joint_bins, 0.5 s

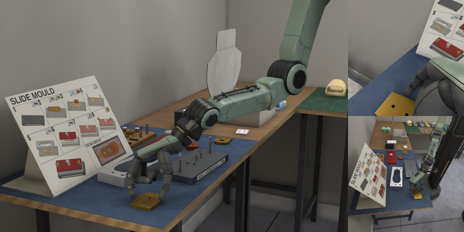R joints -70 13 72 -19 -43 68, 317 597 29, -15 45 -88, 94 34 1, 38, tips 20 17 148, 19 96 150, 8 53 90, -13 49 80. Torso joints 779. Base. Camera -421 1606 545, 53 -81 -24, -84 -54 0

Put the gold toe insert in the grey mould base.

128 129 122 127 133 130 85 128 128 128 128 128 128 128 128 128 128 128 128 128 128 128 128
